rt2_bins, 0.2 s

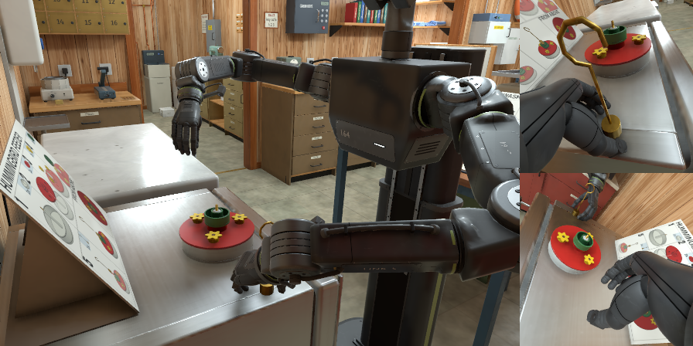R 468 -236 172, 0 0 -100, 49 87 0, 41, tips 13 12 104, 18 66 106, 3 66 106, -10 67 103, -23 68 92. L 474 151 20, -40 -23 -89, -50 87 0, 48, tips 13 -9 105, 18 -70 105, 3 -70 105, -10 -71 102, -23 -72 92. Base. Camera 757 639 443, -45 -82 -35, -88 48 1

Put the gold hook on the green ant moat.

0 128 128 128 128 128 128 124 128 128 128 128 128 128 128 128 128 128 128 128 128 128 128 128 128 128 128 128 128 120 128 125 128 128 132 128 128 131 128 128 131 128 128 132 128 128 128 128
